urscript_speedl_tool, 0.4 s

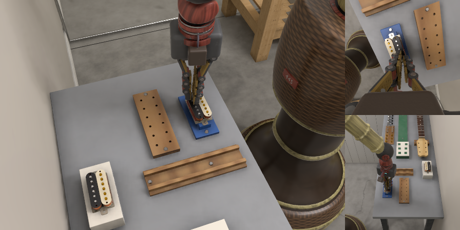R 41 577 494, 0 100 1, -100 0 -5, 3. Camera 644, 0 80 60, 100 0 0

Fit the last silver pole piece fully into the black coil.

speedl(in_tool([-0.002, -0.004, 0.006, 0.00, 0.00, 0.00]), a=5)
rq_move(255)
